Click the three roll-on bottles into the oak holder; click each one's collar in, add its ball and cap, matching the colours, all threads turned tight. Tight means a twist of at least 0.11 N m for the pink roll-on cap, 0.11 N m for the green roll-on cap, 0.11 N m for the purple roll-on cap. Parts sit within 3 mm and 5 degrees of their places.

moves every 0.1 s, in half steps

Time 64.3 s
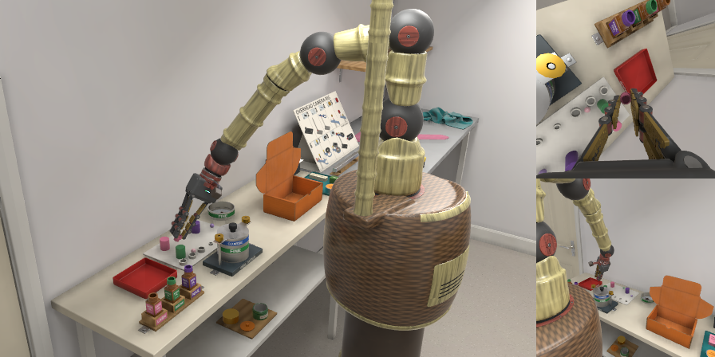C523 R440698595453584472427445459020e541563594

R483478367502476496500
R487480366508476492500
R485478370515478485500
R487480372521478481500
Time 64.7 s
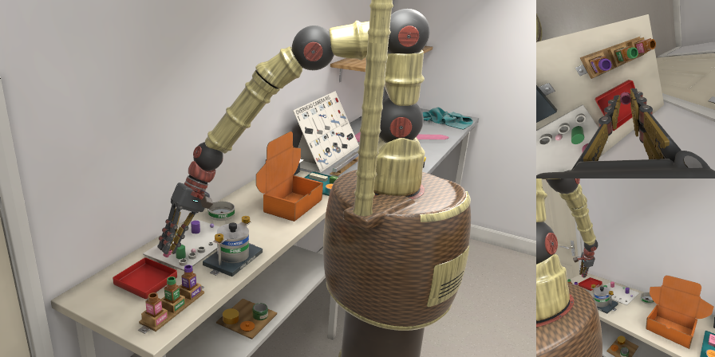C523 R436695568463588470432452444020e534557584

R486482386525480477500
R490484400525482475500
R491484410525484475500
R493490406529484471500
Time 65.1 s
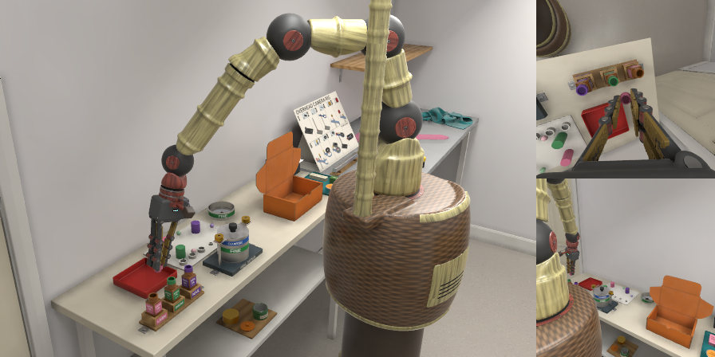C523 R433692547482597483434476429020e518549569

R490500400533482469500
R493520422525486475500
R497540458514494488500
R504534492
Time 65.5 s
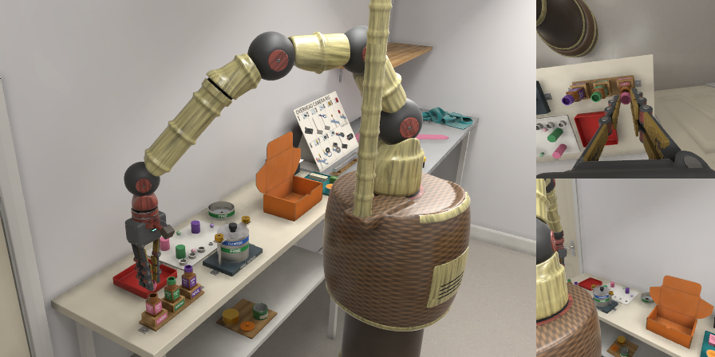C523 R431695532500600500439500421020e508558554

R504510502
R504494504
hold
hold
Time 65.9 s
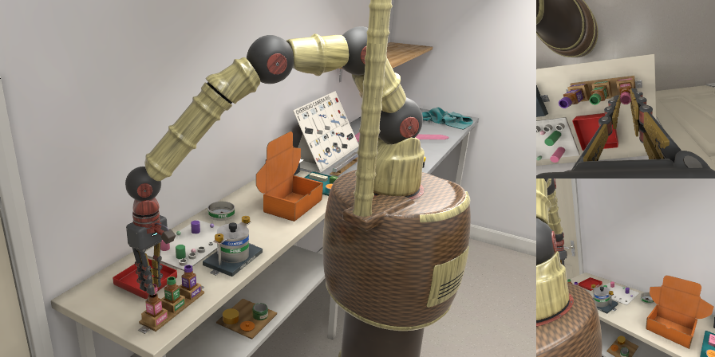C523 R432698532500600500439500421020e508559554

hold
R500498498
R500496498500498500500
hold
